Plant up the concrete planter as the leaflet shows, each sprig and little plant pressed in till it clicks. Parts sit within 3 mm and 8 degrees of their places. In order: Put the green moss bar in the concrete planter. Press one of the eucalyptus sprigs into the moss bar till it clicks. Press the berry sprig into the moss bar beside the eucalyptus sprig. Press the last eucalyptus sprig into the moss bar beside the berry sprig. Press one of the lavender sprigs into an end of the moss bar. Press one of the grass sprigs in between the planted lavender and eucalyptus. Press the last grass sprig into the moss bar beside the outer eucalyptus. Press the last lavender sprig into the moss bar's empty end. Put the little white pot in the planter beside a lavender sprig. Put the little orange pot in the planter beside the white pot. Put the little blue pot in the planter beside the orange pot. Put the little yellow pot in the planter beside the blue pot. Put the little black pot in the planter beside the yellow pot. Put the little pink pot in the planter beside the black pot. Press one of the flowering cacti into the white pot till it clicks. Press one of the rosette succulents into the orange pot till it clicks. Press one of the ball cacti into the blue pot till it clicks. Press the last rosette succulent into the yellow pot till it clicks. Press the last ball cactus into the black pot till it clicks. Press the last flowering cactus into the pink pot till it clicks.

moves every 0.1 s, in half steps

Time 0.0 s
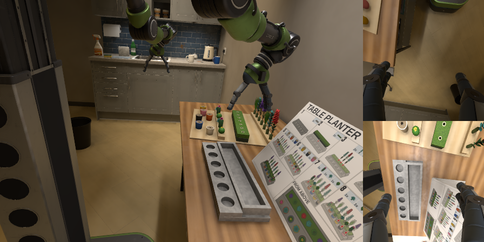C524 R567559421500600500599500516126t500425646i512574647m488574647e519481370 L466557567500600500401500483126t500575645i512426647m488426647e459499486

R496498496 L498498498t500499500i500501500m500501500
R496508490502500498500 L506502494500504498500t500491500i500509500m500509500
R492526480506500494500 L516508490500512498500t500488500i500512500m500512500
R484548462508506488500 L534516480498524496500t500489500i500511500m500511500
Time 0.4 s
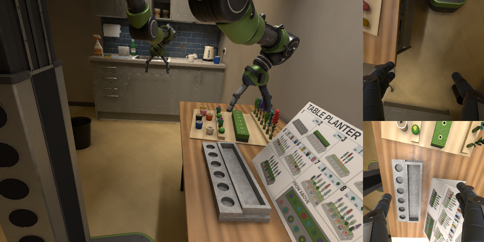C524 R566562420502600501599498516126t500425646i512574647m488574647e518483369 L468558566501600500401501487112t500565646i512436647m488436647e459499486

R470562442510514482500 L548524472498534494500t500489500i500511500m500511500
R452564424508524480500 L560528466498542492500t500489500i500511500m500511500
R436556410506532482500 L564530462498546492500t500489500i500511500m500511500
R426544402504534484500 L564532460498548494500t500497500i500502500m500502500
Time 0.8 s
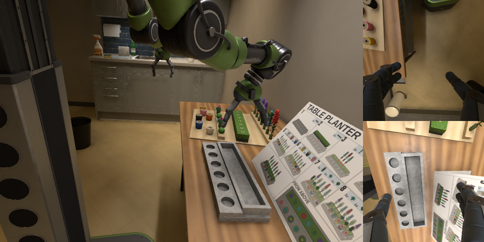C524 R559572408512599505599488503126t500425646i512574647m488574647e504501355 L477562561504600497401504510087t500553646i512449647m488449647e461502480

R422534398502534488500 L564532458498548494500t500488500i500509500m500509500
R420526394498534490500 L562534456498550494500t500498500i500501500m500501500
R420520394498532492500 L562532454498550494500t500490500i500508500m500508500
R420516394496530494500 L560530452500550494500t500503500i500499500m500499500
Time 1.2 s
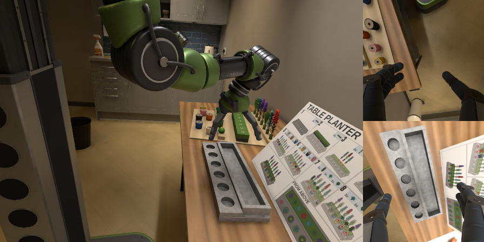C524 R547576391519598501597482484126t500425646i512574647m488574647e485513339 L488568554506600495407507537075t500546646i512453647m488453647e463506474

R420512392496528494500 L558528452500548494500
R420510392494524496500 L556528450500548496500
R420508392494522496500 L552528450500548496500
R420506394492522496500 L552526448500550496500
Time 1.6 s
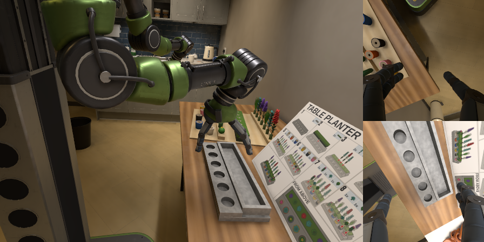C524 R536578376521598497594479473126t500425646i512574647m488574647e468518326 L496572547506600493419509558081t500550646i512451647m488451647e464509466

R420506394490520496500 L550526446500550498500
R420506394490518498500 L548524446502550498500
R420508394488514498500 L546524444502548498500
R418508396488512500500 L544522444504548498500
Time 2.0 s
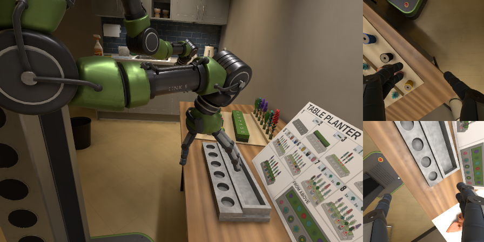C524 R522579356522597489590475464126t500425646i512574647m488574647e451517317 L505577538505600491441510580082t500550646i512451647m488451647e463511459

R418508396486510500500 L542520444504548498500
R416510398486508500500 L538520444504550498500
R414512398486506500500 L538518444504550500500
R412512402484504502500 L536518442504550500500
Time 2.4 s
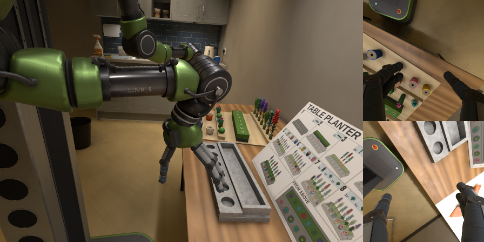C524 R508581340521596481588473462126t500425646i512574647m488574647e435513311 L512581529502600493466508594082t500550646i512451647m488451647e461514452

R410514404484500504500 L536516442506548500500
R406516408484496506500 L534516442506548500500
R404518412484494508500 L532516442506548500500
R402518418484490512500 L530512444508548500500
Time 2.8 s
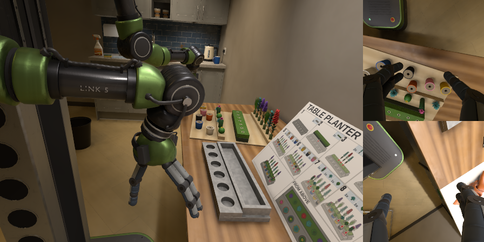C524 R493584325518594473590473466126t500425646i512574647m488574647e420507310 L518584520500600496493504600082t500550646i512451647m488451647e458516446

R404518426484488512500 L526512444508546500500
R414516438486488512500 L524508450508542498500
R428512454490490512500 L518508460506534498500
R450508470 L512504472504522500500
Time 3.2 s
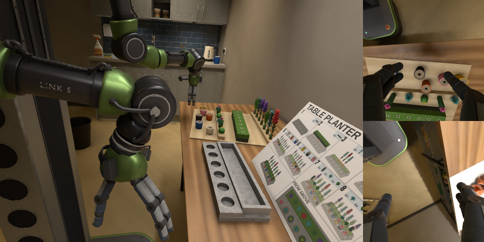C524 R480586315514593467594477474126t500425646i512574647m488574647e410502311 L522585512500600500515500599082t500550646i512451647m488451647e454517440

R472504484496496506500
hold
hold
R498500498500500500500
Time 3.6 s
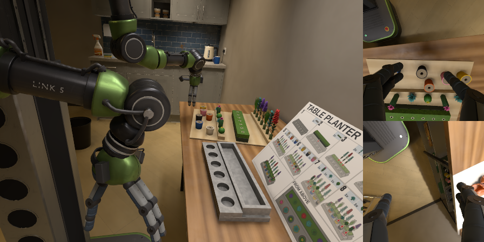C524 R478587314513593466594478475126t500425646i512574647m488574647e408500311 L522585511499600501518500598082t500550646i512451647m488451647e453517440

hold
hold
hold
hold
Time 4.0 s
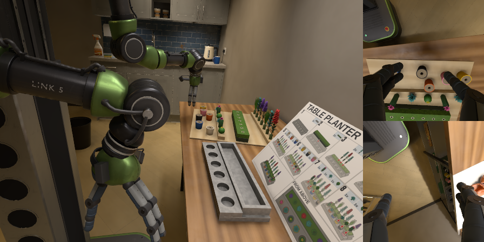C524 R478587314513593466594478475126t500425646i512574647m488574647e408500312 L522585511499600501518500598082t500550646i512451647m488451647e453517440

hold
L498498498
hold
hold
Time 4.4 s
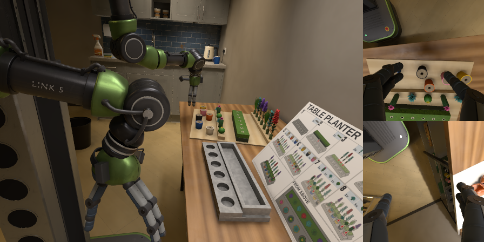C524 R478587314513593466594478475126t500425646i512574647m488574647e408500312 L522585511499600500518500598082t500550646i512451647m488451647e453517439

hold
B499502498
B498507493
B495515485
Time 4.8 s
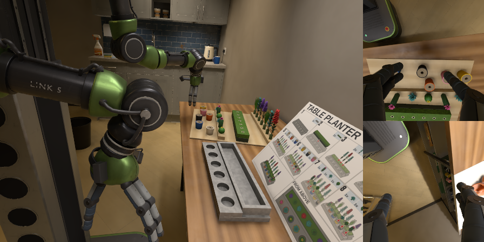C524 R476587314512593467594478473126t500425646i512574647m488574647e407500313 L523585511499600501520499598082t500550646i512451647m488451647e453517440

B493523477
R496498506 B491530471
B489536464
B487542458
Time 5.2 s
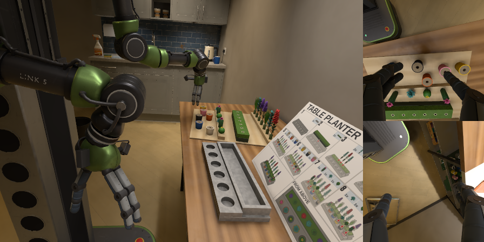C524 R464587324509593465591478464126t500425646i512574647m488574647e396500327 L530585515499600501529500596082t500550646i512451647m488451647e453517450

L498500502 B486548452
B485553447
B484557443
B483561440
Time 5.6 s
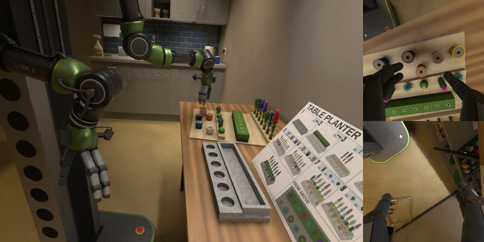C524 R445587342503593464584478450126t500425646i512574647m488574647e380500355 L542585520500600501544499590082t500550646i512451647m488451647e456517468

B483564437
B482565435
B482566434
B482566434
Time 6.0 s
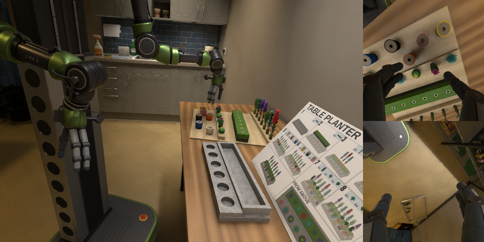C524 R427587369496593464572478434126t500425646i512574647m488574647e366500394 L557585523500600501561500579082t500550646i512451647m488451647e462517489

B482566434
B483564436
B483562439
B484558442
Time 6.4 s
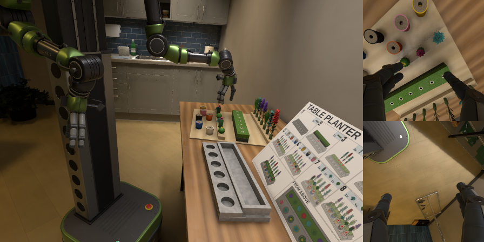C524 R415587397489593466558478422126t500425646i512574647m488574647e360500433 L573585524500600501575500566082t500550646i512451647m488451647e473517508

B485554445
B486549450
B487544456
B488538463
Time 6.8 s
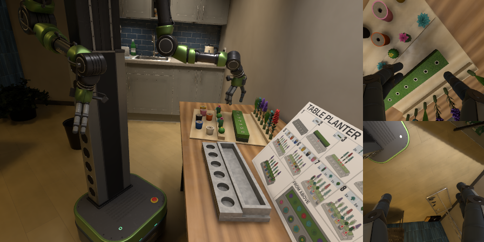C524 R410587419484593468546478414126t500425646i512574647m488574647e361500465 L585585521500600501584500554082t500550646i512451647m488451647e484517521

B490531469
B493524475
B495517483
B497510490
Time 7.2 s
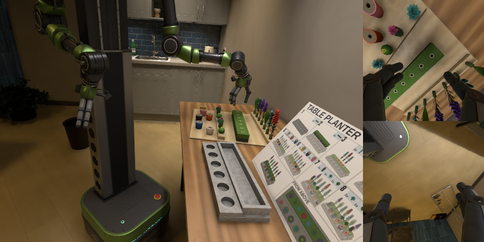C524 R409586429482593469540478411126t500425646i512574647m488574647e363500481 L590585520500600501588500548082t500550646i512451647m488451647e490517527

hold
hold
hold
hold
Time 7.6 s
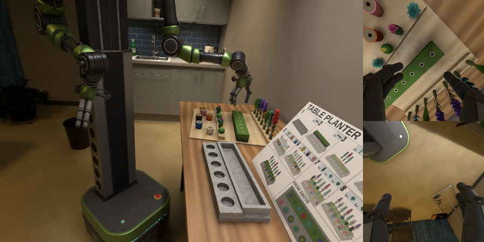C524 R408587429482593469540478411126t500425646i512574647m488574647e363500482 L590585519500600501588500548082t500550646i512451647m488451647e491517528

hold
hold
L498504492500508500500
L496506478500516500500
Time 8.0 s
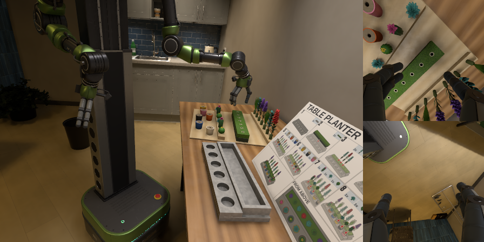C524 R409587430482593469540478411126t500425646i512574647m488574647e363500482 L590586519500600501589500546082t500550646i512451647m488451647e491517527

L492512462500528500500
L490516448500538500500
L488518442498544500500
L490520438498548500500
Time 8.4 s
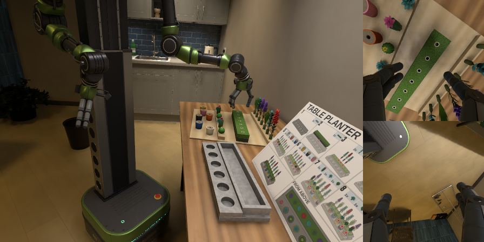C524 R409587429482593469540478411126t500425646i512574647m488574647e363500482 L589588512500600501595500530082t500550646i512451647m488451647e490517527

L490520438498548500500
L490520436498548500500
L490520436498548500500
L490520440498546500500
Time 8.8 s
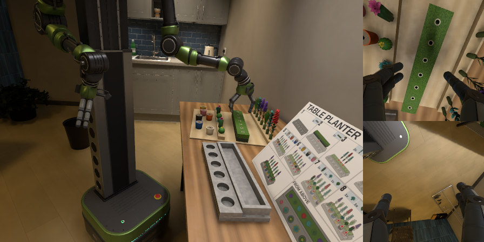C524 R409587429482593469540478411126t500425646i512574647m488574647e363500482 L587592500499600501600501500082t500550646i512451647m488451647e490517526

L490516450498538500500
L492512464498528498500
L496506478500518498500
hold
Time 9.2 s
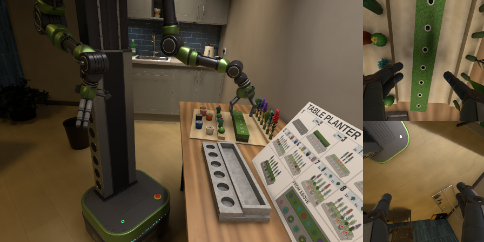C524 R409587429482593469540478411126t500425646i512574647m488574647e363500482 L586594494500600500599500485082t500550646i512451647m488451647e490517526

L498500496
hold
hold
hold
